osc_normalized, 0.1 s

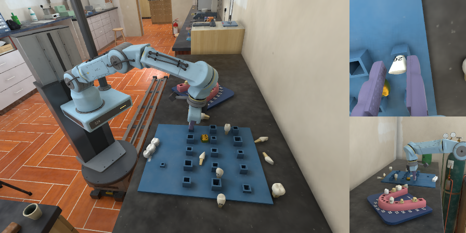R 723 87 51, -16 -9 -98, -50 87 0, 26. Camera 1017 -368 491, -51 61 -61, 79 61 -6

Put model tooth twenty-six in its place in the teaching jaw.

[0.006, -0.002, -0.001, 0.001, 0.001, 0.013, 0.99]
